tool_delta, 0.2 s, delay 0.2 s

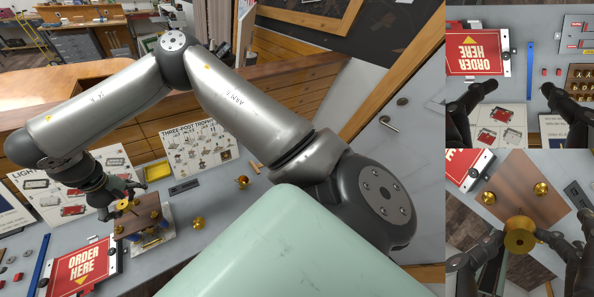R -326 498 184, 0 100 -1, 28 1 96, 37, tips 0 -28 145, 23 78 145, 0 27 146, -23 78 145. L -674 523 -39, 0 100 0, -94 0 -34, 55, tips 0 37 144, 23 -102 129, 0 -36 147, -23 -103 129. Base. Camera 785, 0 75 66, 100 0 0

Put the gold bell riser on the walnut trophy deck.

R500499507500500500486t500513497i500500500m500481494r500501500 L500500500500500500501t500500500i500501500m500500500r500501500 B500500500
